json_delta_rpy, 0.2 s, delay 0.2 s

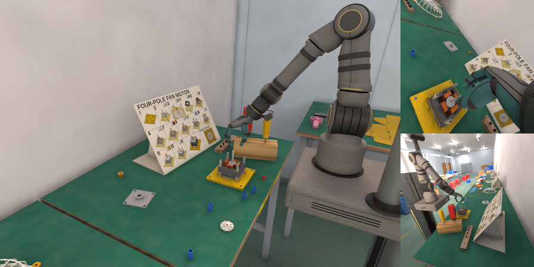R 402 -2 151, -2 8 -100, 93 37 2, 24, tips 13 21 104, 20 58 105, 5 57 105. Base. Camera 97 850 577, 43 -81 -40, -88 -48 1

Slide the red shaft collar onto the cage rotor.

{"arm": {"position": {"x": -1.9, "y": 1.1, "z": 0.8}, "rotation": {"roll": -0.1, "pitch": -0.1, "yaw": 0.0}}, "base": {"forward": -19.0, "left": 12.0, "turn_left": 0.0}}
